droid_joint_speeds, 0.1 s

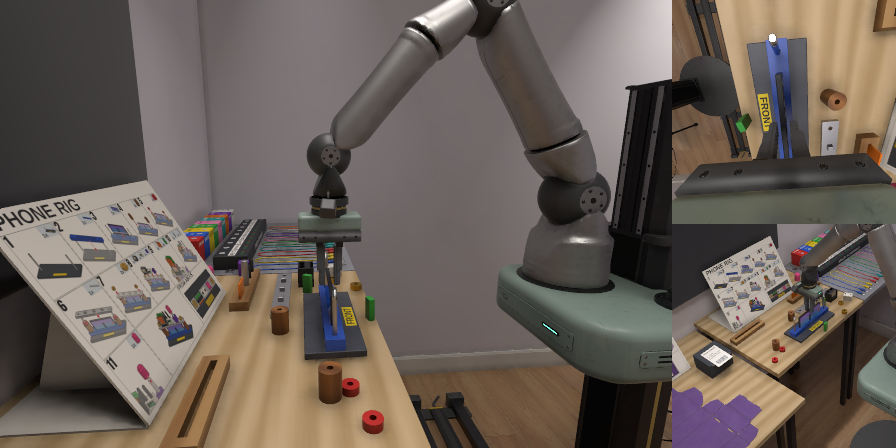R joints 2 25 2 114 -2 40 -89, 501 -3 893, 1 0 -100, 100 0 1, 16. Torso joints 486. Base. Camera 548 654 1129, -9 -98 -20, -100 9 -1

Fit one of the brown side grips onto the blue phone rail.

[-0.03, 0.13, 0.01, -0.40, -0.01, 0.27, 0.05, 0.66, 0.000, 0.000, 0.000, 0.00]
